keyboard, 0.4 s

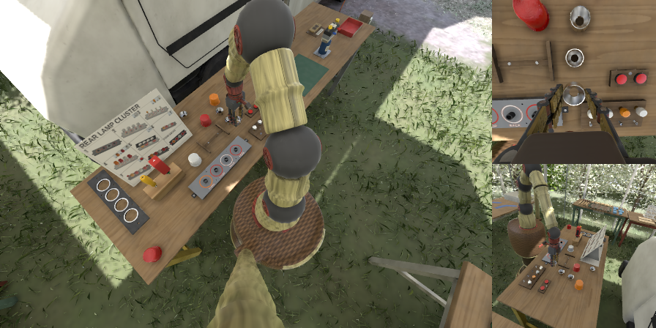R -48 798 611, 0 100 0, 63 -1 78, 47. Base. Camera 895, 0 92 39, 100 0 0

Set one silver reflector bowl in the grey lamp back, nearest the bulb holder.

> a2 f2 s91 x3
